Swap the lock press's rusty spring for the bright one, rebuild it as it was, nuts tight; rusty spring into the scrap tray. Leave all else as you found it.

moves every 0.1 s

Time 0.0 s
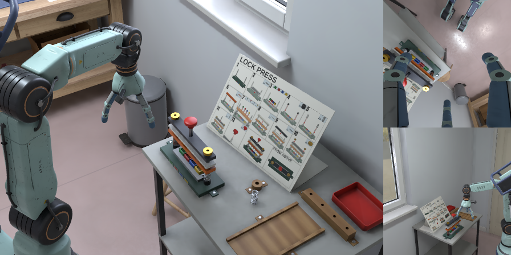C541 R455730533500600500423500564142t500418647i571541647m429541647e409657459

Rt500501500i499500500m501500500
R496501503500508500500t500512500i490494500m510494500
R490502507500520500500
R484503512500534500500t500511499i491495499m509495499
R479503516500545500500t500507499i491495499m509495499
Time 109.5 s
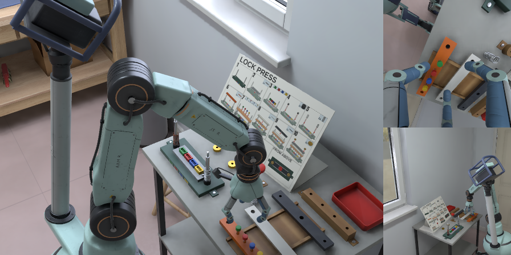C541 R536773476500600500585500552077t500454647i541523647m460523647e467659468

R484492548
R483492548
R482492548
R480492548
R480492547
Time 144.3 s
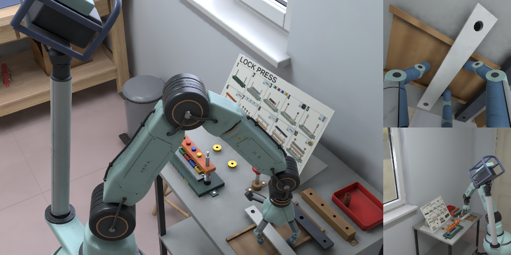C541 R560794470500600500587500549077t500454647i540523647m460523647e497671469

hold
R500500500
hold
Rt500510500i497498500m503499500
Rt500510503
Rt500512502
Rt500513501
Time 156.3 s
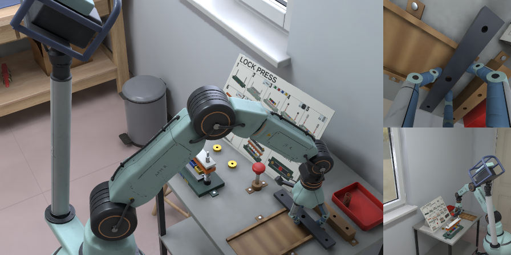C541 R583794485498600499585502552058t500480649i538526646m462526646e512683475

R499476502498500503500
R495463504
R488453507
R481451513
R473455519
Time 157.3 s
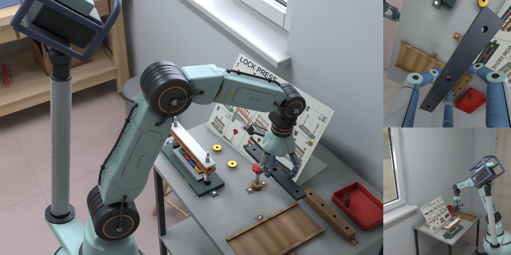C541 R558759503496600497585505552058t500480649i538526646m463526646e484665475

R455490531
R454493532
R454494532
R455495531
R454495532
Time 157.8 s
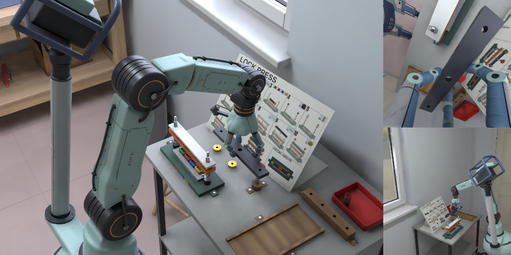C541 R535756518496600497585505552058t500480649i538526646m462526646e471660473

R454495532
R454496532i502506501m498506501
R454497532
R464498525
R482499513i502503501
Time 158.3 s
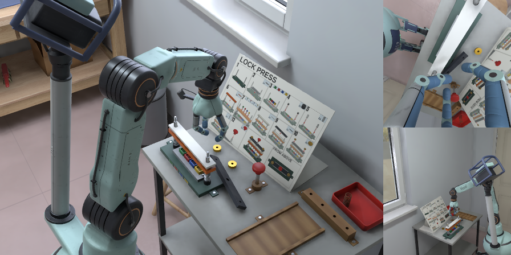C541 R509753536496600496585505552041t500502639i536520646m464520646e466659471

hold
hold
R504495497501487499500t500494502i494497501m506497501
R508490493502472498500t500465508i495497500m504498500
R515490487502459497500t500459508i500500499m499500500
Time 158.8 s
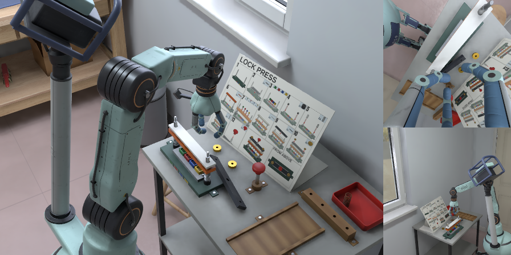C541 R510751536498600498573503568041t500493642i534519647m467519647e464659469

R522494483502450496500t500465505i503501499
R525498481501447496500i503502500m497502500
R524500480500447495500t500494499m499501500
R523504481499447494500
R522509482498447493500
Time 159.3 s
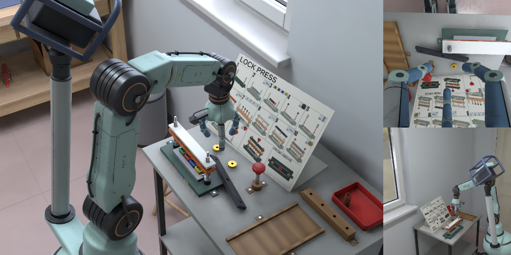C541 R521749527505600502495499600068t500458647i536521647m464521647e461658465

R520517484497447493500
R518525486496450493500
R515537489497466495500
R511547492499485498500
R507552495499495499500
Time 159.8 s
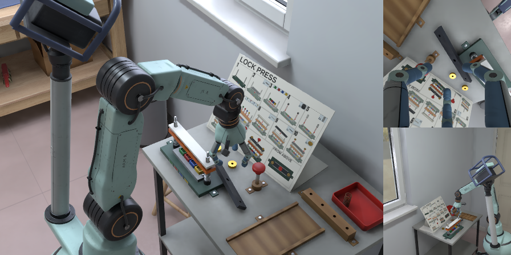C541 R532766519512599505424506565068t500458647i536521647m464521647e466659469

R504549497
R501539499
R500528499
R500514500
hold
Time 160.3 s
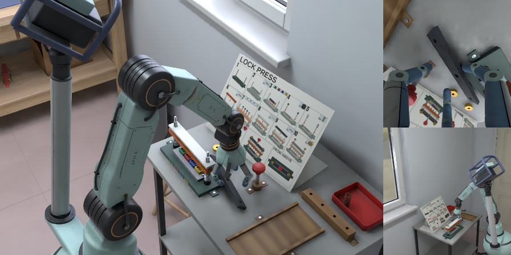C541 R533785518513599504424507564068t500458647i536521647m464521647e475662476

R500500500
hold
hold
R500505500
R500510500501499500500
R500512500
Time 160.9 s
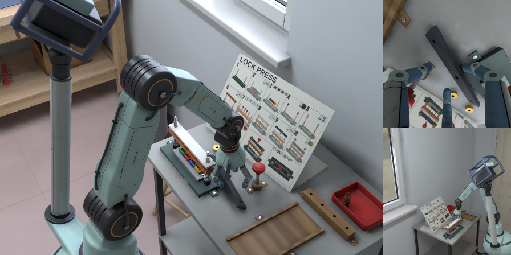C541 R533787518513599505424507564068t500458647i536521647m464521647e476663477

R501511500500500500500
R502508500
R504503501
R504502501
R504502502
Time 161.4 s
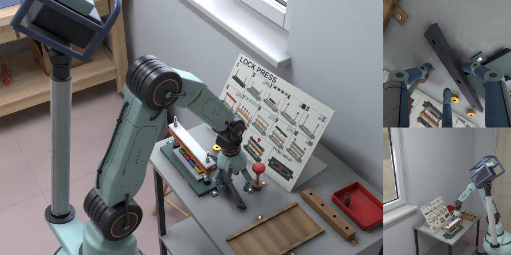C541 R534791518513599505424507564068t500458647i536521647m464521647e479664479

R506502503
R507503503
R506503502
R504503501
R503502501
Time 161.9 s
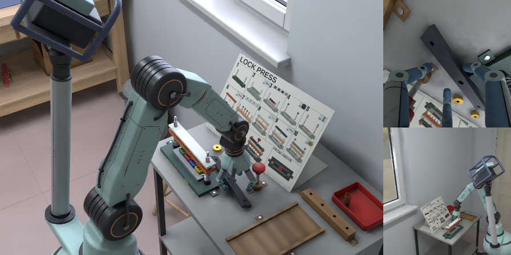C541 R537792519513599505424507564069t500458647i537522647m464521647e481666481

R503502501i498499500
R502501501
Ri499500500
R497500499
R495500498
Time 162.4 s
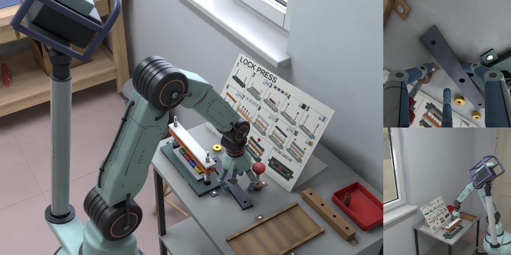C541 R537793520513599505424507564068t500458647i536521647m464521647e482666481

hold
hold
hold
R500502499499497503500
R500504497497495507500
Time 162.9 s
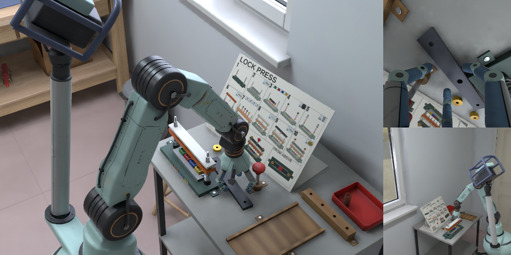C541 R536793519511599505422506563068t500458647i536521647m464521647e482666481

R501505496496494509500
R500505496497495508500
R500505498498497505500
R500506499
hold
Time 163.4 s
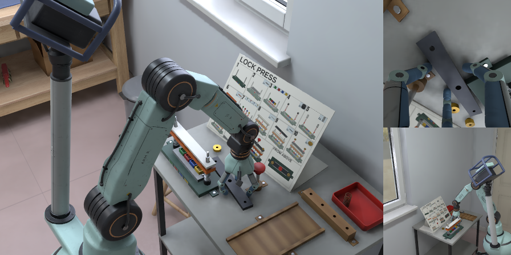C541 R536796518500600500418500557068t500458647i536521647m464521647e487669483

R500501500
Ri501499500
hold
Rt500506500i496497500m504497500
hold
Rm504497500
Rt500506500i496497500m505498500
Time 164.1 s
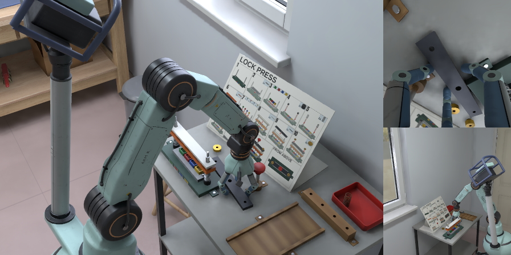C541 R536796517500600500418500557060t500463647i534520647m467519647e487669483

Rt500506500i496497500m505498500
Rt500500499i496497500m505498500
Ri496498500m505497500
Rt500497500i496498500m505497500
Ri496498500m505497500
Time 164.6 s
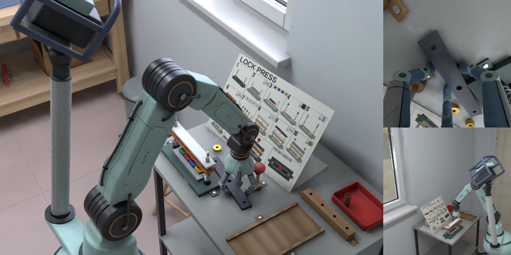C541 R536796517500600500418500557052t500465646i530517647m472516647e487669483

Ri499500500m505497500
Rm506497500
hold
Rm506497499
Ri499500500m507497499
Rm507497499
Rm507497499
Rm507497499
Rm507497499
Rm508497499
Rm508497499
Rm508497499
Rm509496499
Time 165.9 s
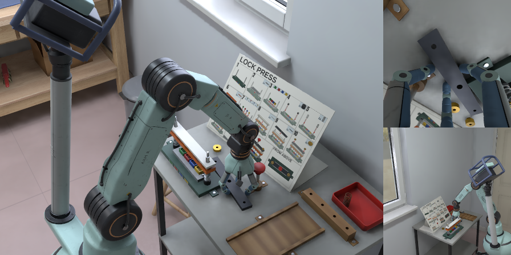C541 R536796518500600501418500557048t500464647i531518647m479511649e487669483

Rm509496498
Rm510496498
Rm510496498
hold
Rm510497498
Rm511496498
hold
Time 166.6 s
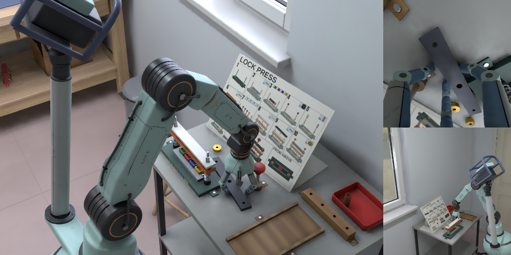C541 R536796518500600501418500557046t500464647i532518647m481508649e487669483

Rm511496498
Rm512496497
Ri497499499m512496497
Ri497499499m512496497
Ri497500499m512497497
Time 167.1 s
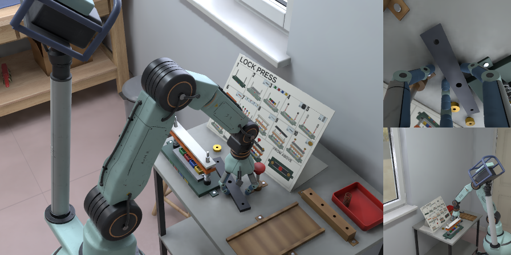C541 R536795518500600501418500557045t500464647i534518647m484505649e487669483

Ri498500499m512497497
Rt500506499i491496498m514496494
Rt500515495i479489493m524490485
Rt500523491i468483486m532486475
Rt500520491i467482484m532488475
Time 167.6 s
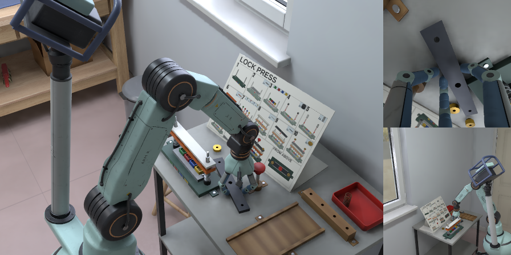C541 R536796518500600501418500557033t500474644i533518646m490497646e487669483

Rt500513495i467483485m530493480
Ri466483484m528497483
Rm527498484
Rm528498482
Ri468482485
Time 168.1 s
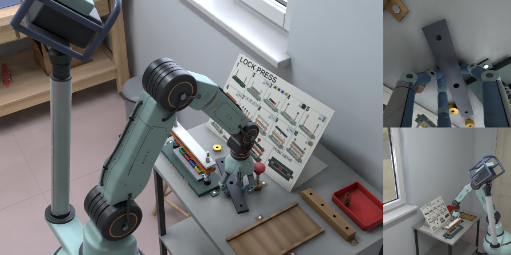C541 R536796517500600500418500557027t500482642i531517646m493491643e487669484

Ri468481484
hold
Rm529499482
hold
Ri469480484
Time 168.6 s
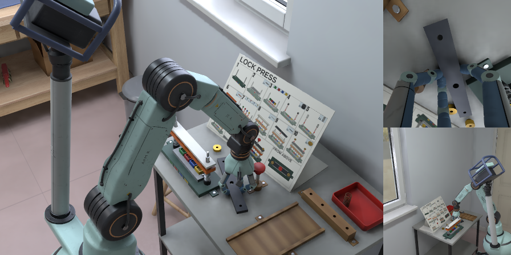C541 R536796517500600500418500557027t500482642i531517646m493491643e487669484

Ri469479484m529500481
hold
R500500499500499500500
R502500495500497500500i470479484m529501481
R504500490500494500500
